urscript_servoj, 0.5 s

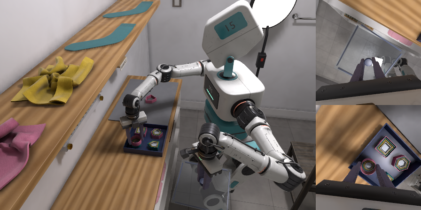R joints 96 -6 -97 46 -81 89 -51, 556 33 47, 0 0 -100, -98 -21 0, 57. L joints 122 88 -93 114 103 -115 43, 321 440 168, -1 0 -100, 25 -97 0, 29. Torso joints 317. Base. Camera 567 983 985, -12 -79 -60, -99 17 -3
servoj([1.6733, -0.1026, -1.6940, 0.8099, -1.4053, 1.5482, -0.8826]) # right
rq_move(141) # right
servoj([2.1210, 1.5410, -1.6309, 1.9811, 1.8022, -2.0153, 0.7421]) # left
rq_move(198) # left
set_torso([0.317])
set_base([0.000, 0.000, 0.0000])

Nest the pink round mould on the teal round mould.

servoj([1.6380, -0.0986, -1.7106, 0.8186, -1.4231, 1.5114, -0.8782]) # right
rq_move(145) # right
servoj([2.1216, 1.5398, -1.6302, 1.9801, 1.8031, -2.0165, 0.7426]) # left
rq_move(217) # left
